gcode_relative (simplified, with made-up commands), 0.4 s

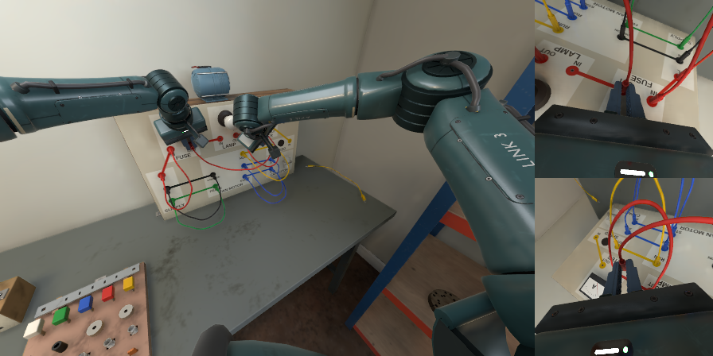R 647 -140 265, 72 -31 -62, -24 73 -64, 10. L 661 84 270, 60 3 -80, -30 94 -19, 10. Base. Head -14 35. Camera 115 -21 500, 79 -20 -57, -24 -97 0

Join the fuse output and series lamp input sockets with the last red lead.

T1 G91 G1 X0.0 Y0.0 Z0.0 A0.0 B0.0 C0.0 S0.0
T2 G91 G1 X1.2 Y-0.1 Z-1.0 A0.0 B0.0 C0.0 S25.2
